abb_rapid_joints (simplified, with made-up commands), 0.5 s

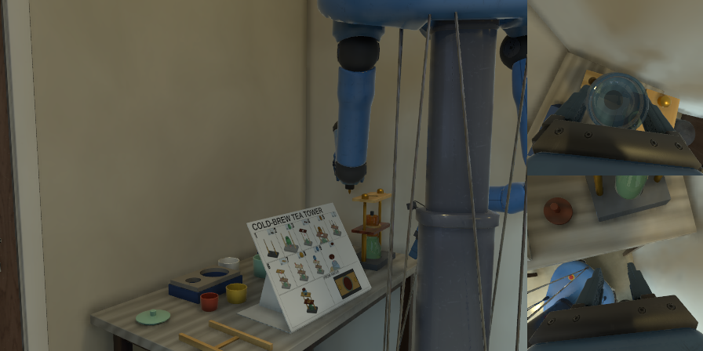R joints -36 -19 102 0 -57 160, 348 -21 95, 36 26 -89, 80 -58 15, 44. L joints 1 18 100 10 -90 162, 632 183 313, 47 -17 -87, -35 -94 -1, 86. Torso joints 818. Base. Camera -1254 347 531, 99 9 -11, 9 -100 0
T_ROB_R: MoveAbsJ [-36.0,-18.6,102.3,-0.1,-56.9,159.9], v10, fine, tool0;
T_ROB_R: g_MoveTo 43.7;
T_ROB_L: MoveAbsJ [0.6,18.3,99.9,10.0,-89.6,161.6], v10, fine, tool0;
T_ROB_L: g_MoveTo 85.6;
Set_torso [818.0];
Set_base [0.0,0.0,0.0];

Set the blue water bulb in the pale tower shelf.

T_ROB_R: MoveAbsJ [-36.1,-18.5,102.2,-0.1,-57.0,160.0], v10, fine, tool0;
T_ROB_L: MoveAbsJ [-7.6,10.6,118.7,10.0,-100.7,164.3], v300, fine, tool0;
T_ROB_L: g_MoveTo 75.0;
